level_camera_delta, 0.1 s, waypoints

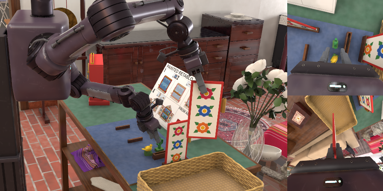R 208 393 1066, 43 90 -2, 5 0 100, 7. L 82 743 1368, 34 91 23, 56 0 -83, 36. Base. Camera 825, 2 37 93, 100 -4 0

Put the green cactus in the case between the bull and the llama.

R500500500500501501493 L516535508500499499500 B500500500
